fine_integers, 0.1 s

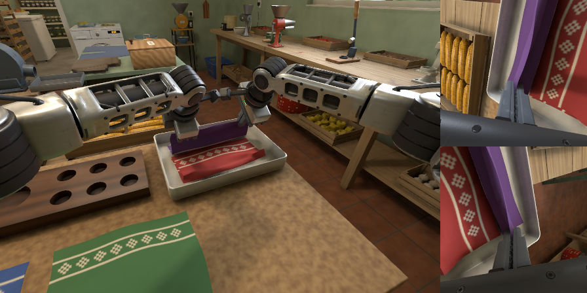R 676 -201 855, 55 10 -83, 81 15 56, 2. L 642 -14 855, 55 11 -83, -81 -16 -56, 2. Base. Head -12 35. Camera 126 -18 1164, 80 -17 -57, -21 -98 0
67649,-20118,85499,17194,20656,6324,206,64178,-1376,85480,-20282,16744,-5151,206,0,0,0,-2088,6104

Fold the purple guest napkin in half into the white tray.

66480,-20367,84439,17453,20935,5978,300,63005,-1621,84347,-20584,16977,-4885,299,-12,0,0,-2059,6104
